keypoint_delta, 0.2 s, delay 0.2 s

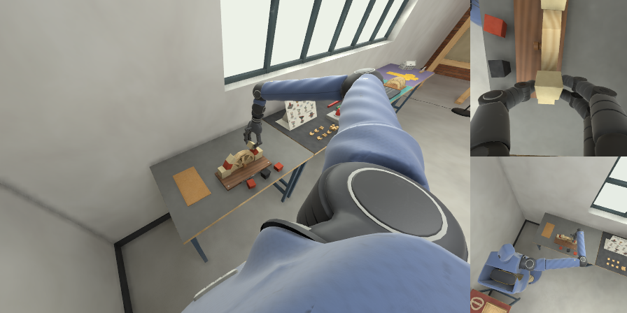R 114 713 817, -8 100 -5, -58 0 81, 41, tips 0 -32 176, 15 31 178, -15 31 178. Base. Head -40 45. Camera 875, 0 72 70, 100 0 0

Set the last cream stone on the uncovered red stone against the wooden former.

R500503499491500512508500489t500513497i500489497m500490498 B500500500
